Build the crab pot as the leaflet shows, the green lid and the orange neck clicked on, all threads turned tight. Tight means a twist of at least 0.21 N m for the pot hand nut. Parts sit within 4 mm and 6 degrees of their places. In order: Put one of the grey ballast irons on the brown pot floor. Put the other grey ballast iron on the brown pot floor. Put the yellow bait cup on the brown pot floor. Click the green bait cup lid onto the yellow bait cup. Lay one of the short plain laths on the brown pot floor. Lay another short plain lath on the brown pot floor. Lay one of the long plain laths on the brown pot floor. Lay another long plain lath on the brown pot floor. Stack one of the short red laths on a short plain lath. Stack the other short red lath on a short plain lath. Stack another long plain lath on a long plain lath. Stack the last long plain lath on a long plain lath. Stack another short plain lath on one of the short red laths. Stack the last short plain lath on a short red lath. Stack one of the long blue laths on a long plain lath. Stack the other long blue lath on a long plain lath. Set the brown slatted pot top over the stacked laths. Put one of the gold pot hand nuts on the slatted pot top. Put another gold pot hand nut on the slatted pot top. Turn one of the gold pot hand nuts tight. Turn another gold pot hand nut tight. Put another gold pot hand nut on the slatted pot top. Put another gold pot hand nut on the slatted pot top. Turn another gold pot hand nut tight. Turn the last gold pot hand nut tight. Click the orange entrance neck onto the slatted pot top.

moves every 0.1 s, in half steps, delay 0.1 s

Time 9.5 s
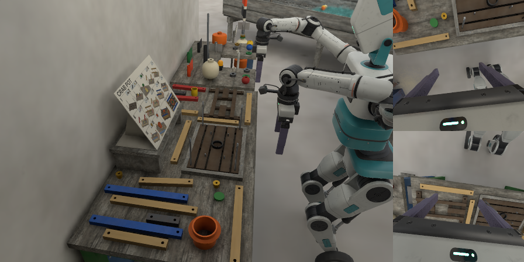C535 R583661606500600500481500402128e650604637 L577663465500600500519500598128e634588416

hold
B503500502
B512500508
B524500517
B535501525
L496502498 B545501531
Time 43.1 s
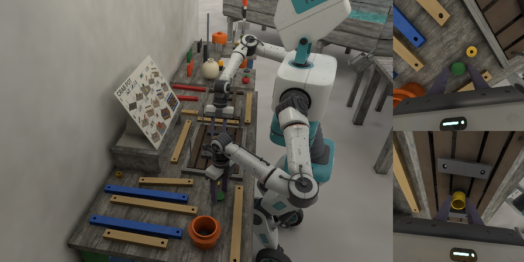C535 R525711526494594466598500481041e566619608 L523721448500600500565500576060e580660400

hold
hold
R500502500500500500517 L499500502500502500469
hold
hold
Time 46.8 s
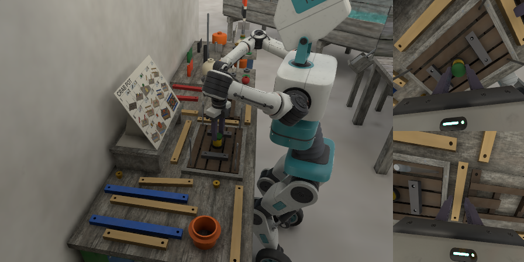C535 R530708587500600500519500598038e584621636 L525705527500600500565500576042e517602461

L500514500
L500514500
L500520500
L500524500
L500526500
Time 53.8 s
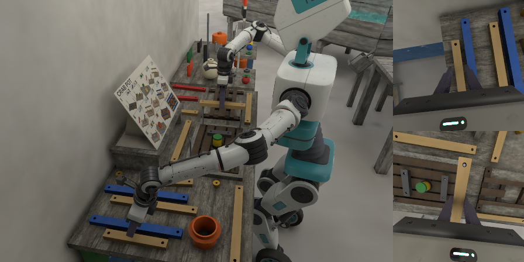C535 R533684566500600500519500598031e579608625 L445707401466594507520500598038e540628412

hold
hold
hold
R498516499 L500514500e495490506
R500538500 L498532499e491494511
R500570500 L499550497e485504513
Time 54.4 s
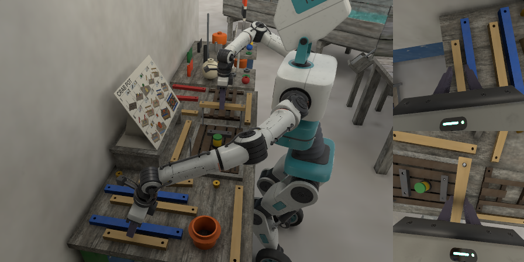C535 R533689566500600500519500598031e578609625 L445710401466594507520500598038e538627413

R500594500 L501564498e478508519
R500602500 L500552500e478506519
R500598500 L498532499e484504515
R500574500 L498514499
R500544500 L501506498
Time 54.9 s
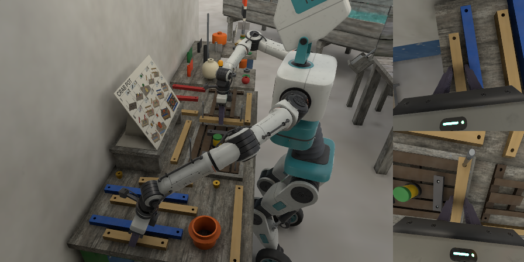C535 R533712566500600500519500598031e574622624 L445721400467594507520500598038e533629417

R500520500 L500500500
hold
hold
R500502500500502500515 L500500500500500500479
L500500500
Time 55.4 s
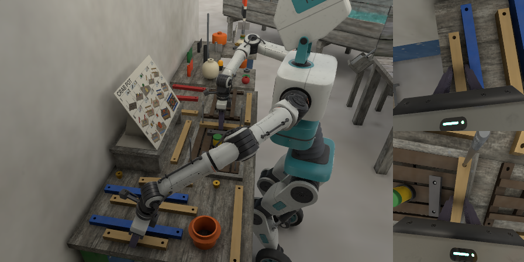C535 R533716566500600500519500598031e574623624 L445721400466594507520500598038e533629417

hold
hold
hold
hold
hold
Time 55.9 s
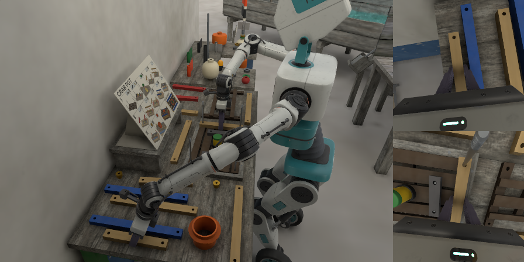C535 R533716566500600500519500598046e574623624 L445721400466594507520500598031e533629417

hold
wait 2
R500484500 L500484500
R502466501500498500500 L501464503500502500500
R512444512500490500500 L512442517500514500500
R522430525500480500503 L524428530500526500500
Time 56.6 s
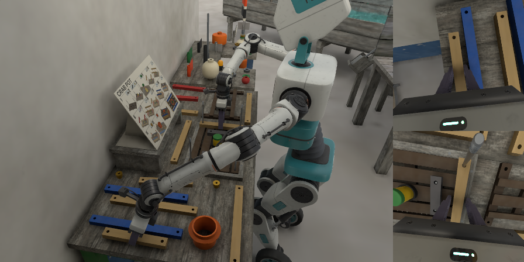C535 R533711567500600500518500598046e576620626 L445716401467594507522500598031e537626414

R536438541500466500500 L534426546500540500500e557512456
R549458557500450500500 L543434559500554500500
R559472568498440499500 L549440571502564501500
R568484582501430498500 L561440583502576501500
R575496587501420498500e592502568 L571442589500586500500
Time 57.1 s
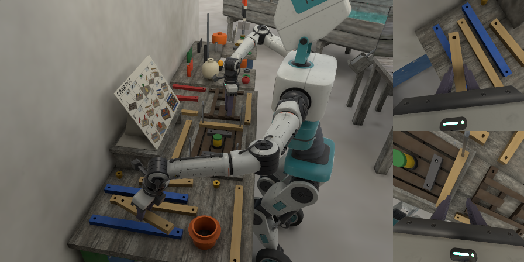C535 R546698581499600499475501597049e593615643 L456698416473594522564501577031e550637405

R576504589501418498500 L575446591501588498500
R577512592501418498500 L577450592501590498500
R578520590501420498500 L578454590501590498500
R576526585501424498500 L579458588501590498500
R566528576503432499500 L577462588503590499500
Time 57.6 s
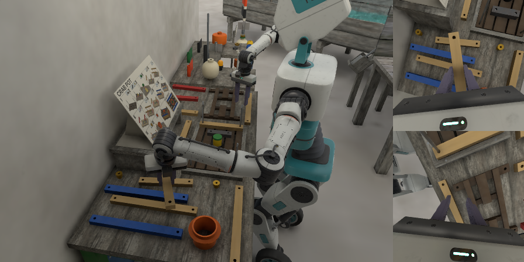C535 R569702608500600499411500546049e625622658 L479683443501594533600501495031e550636405

R552528561503446499500 L577464588503590499500
R534526542501466498500 L577466583501590498500e479434517
R518520523501482498500 L577470583502590496500e472430527
R507510510 L574474584503588497500e472426533
L573476581503588499500e471428540
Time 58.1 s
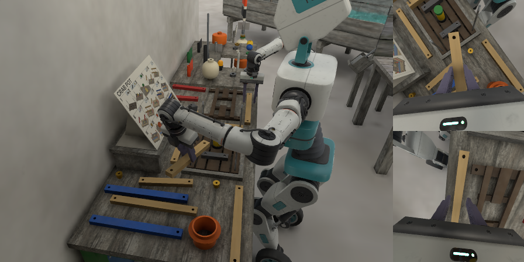C535 R578707618500600500402500518049e639627660 L497676463525594523569500427031e544617410

L573478581503588499500e467432549
L569484580502586496500e464438556
L562492572502578496500
L552502561503566497500
L534512542503544499500
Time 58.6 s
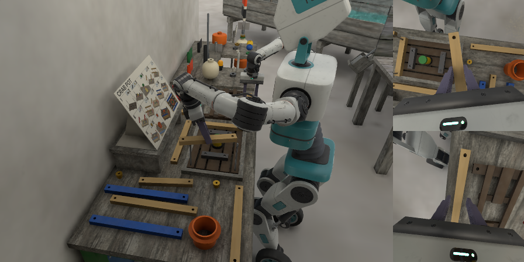C535 R578708618501600500402500518049e639627660 L516672484534594496491499400031e535601425

L518516523503522499500
L508510510
hold
hold
hold
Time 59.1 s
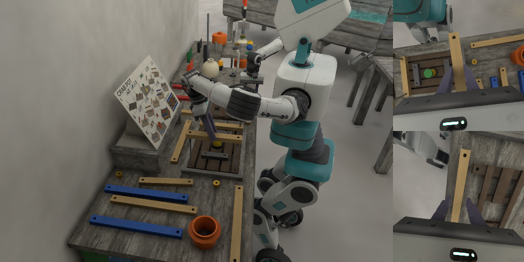C535 R578707618500600500402500518049e639627660 L519674487533594494482500402031e534600427

L500506500
L500514500
L500516500
L497514501
L497514501
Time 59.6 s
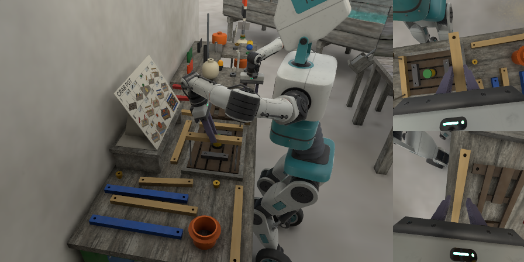C535 R578707618500600500402500518049e639627660 L519677487534594494482500402031e533601427

L500512500
L500508500
L500502500
hold
hold
L500508500500502500500
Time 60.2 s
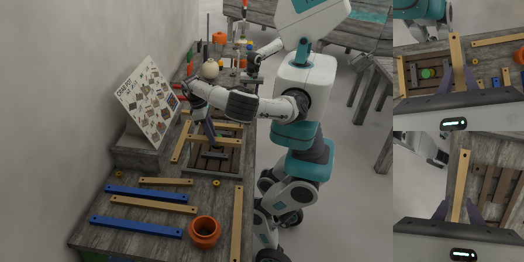C535 R578707618500600500402500518049e639627660 L519679487534594494482500402031e533602428

L500516500
L500520500
L500518500
L500512500
hold
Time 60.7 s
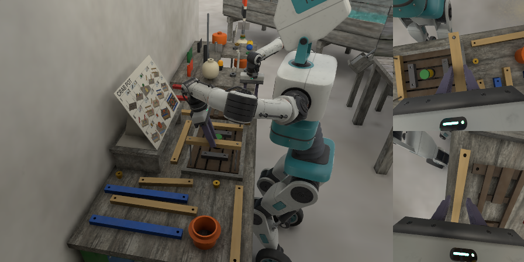C535 R578707618500600500402500518049e639627660 L519683487534594493481500402031e532603428

hold
hold
R500516500e496498500 L500516500
R500534500e495502502 L500538500
R500552500 L500568500
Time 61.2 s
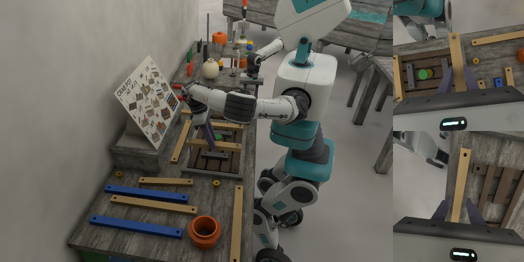C535 R578711618501600500402500518049e638627660 L519688487534594494481500402031e531604429

R500562500 L500592500
R500552500 L500602500
R500534500 L500598500
R500516500 L500574500e481518522
R500504500499500502500e502498501 L500544500e488502521
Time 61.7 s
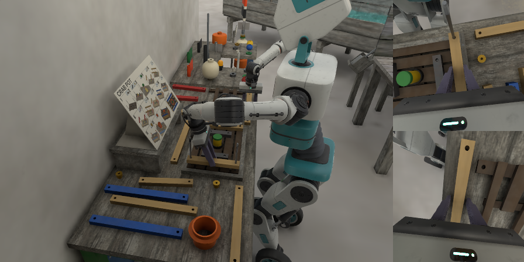C535 R578723618501600500402501518049e635631660 L519713487534594493481500402031e524610434

L498518499e496492514
Le499494506
hold
R500500500500500500468 L500502500500500500515
hold
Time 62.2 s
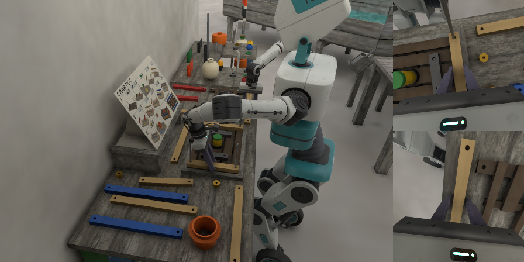C535 R578723618500600500402500518049e636631660 L519715487534594493481500402031e523609436

hold
hold
hold
hold
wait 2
R499484497 L499482502
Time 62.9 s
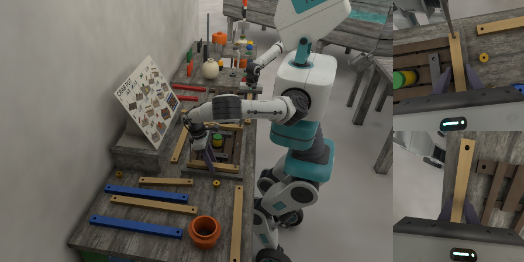C535 R578722618500600500402500518031e636631660 L519715487534594493481500402046e523609436

R500464491 L500460500
R499442469 L501432498
R497426444 L506412492500500500497
R496422421 L527414469
R497428409e424452483 L548430443498498499500
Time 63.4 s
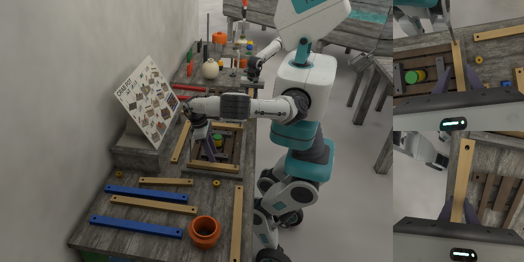C535 R577705604500600500402500518031e630625659 L522695483533594494481500402046e532605427

R498444418 L552454438498492499500
R497460433 L547474445498488499500
R496466441 L544484447498486499500
R495468447 L541488453498484499500
R496474456 L533494462498482499500e537654466
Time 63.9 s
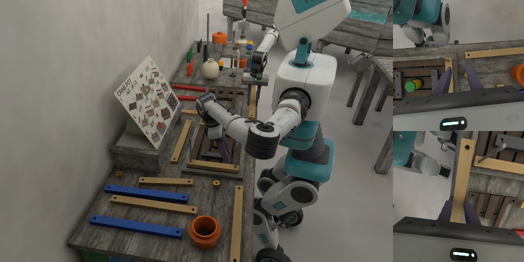C535 R576694588500600500402500518031e612615653 L533688470532595498493501400043e549629406

R496480465 L525496470498482499500e533618486
R494482469 L526498468498480499500e543560487
R494482469 L524498467497478501500e549524483
R497482468 L524496467497480501500e553506480
R494480464 L523494469497478501500e558498478
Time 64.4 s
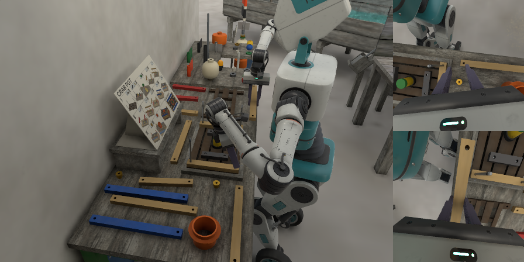C535 R575689579500600500402500518031e603610647 L540687461531595504512501401043e561647401

R490472449 L525494459498462504500e582502478
R486464434 L527494446498448505500e608508479
R484460425 L525494439496438505500e616508487
R474458411 L518496440495426506500e612512500
R467458399 L507500442492418507500e600522508
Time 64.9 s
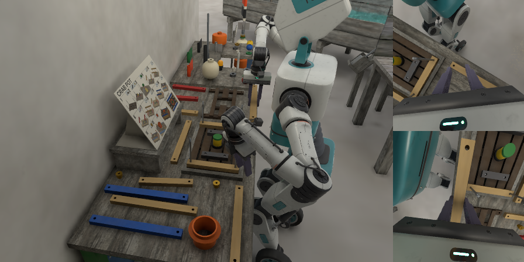C535 R570678557500600500402500518031e588601632 L547686446518597517567501425043e590650397

R459460391e442466399 L493502442490414507500e576520512
R454468393e448474397 L479502449491412505500e550514512
R447478395e452488397 L463504457490412502500e518514508
R444488396e459500398 L448510463491412500500e489516504
R442500401e466510401 L434514470489412500500e467516500
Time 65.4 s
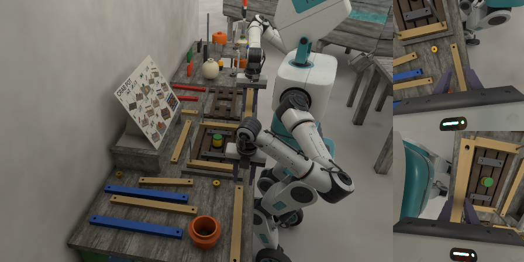C535 R558672530501600501402501518031e573596603 L539687434502599517600500492043e601655400

R447510414499502502500 L420514477489412500500e448506494
R460516442 L403516487490414498500e423494491
R476518470 L391522492491416496500e407484493
R489512491 L384524500491422496500e398478498
L381526505493428497500e395466505
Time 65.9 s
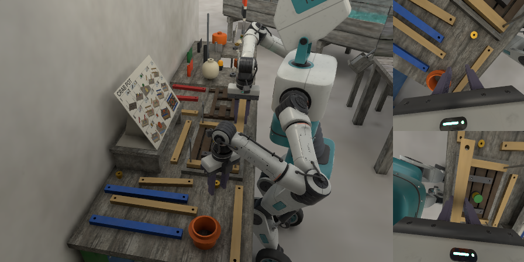C535 R549675516500600500402500519031e569599588 L512692430496600506575499567043e579652398

R499500502 L380528509495436496500e394452511
L380530513495444496500e394446520
L381530516496452498500
L383530520498458499500
L392536521499466497500
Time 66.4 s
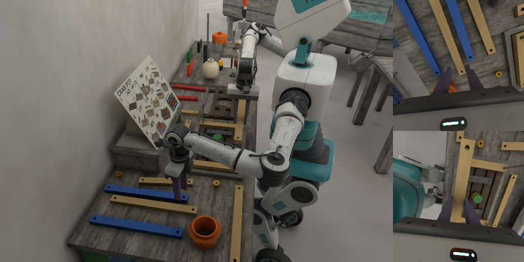C535 R549675516500600500402500519031e569599588 L476702434500600500529500596043e549634405

L403536520500474500500e407418570
L432530515501484503500e434448558
L461522509e464474536
L485514504e484492515
Le499496502
